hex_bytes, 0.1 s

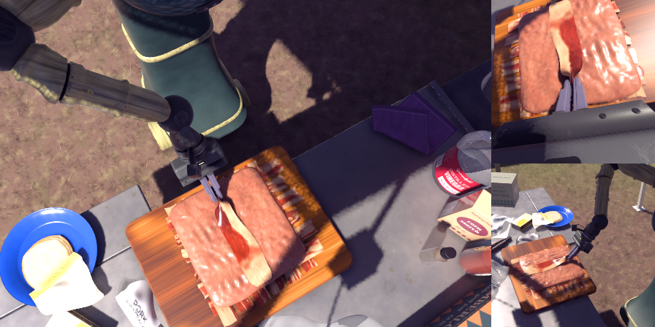R -68 884 201, 33 75 -57, -87 1 -49, 4. Camera 939, 0 95 30, 100 0 0

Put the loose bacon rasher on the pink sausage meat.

8038017FB80080080099B
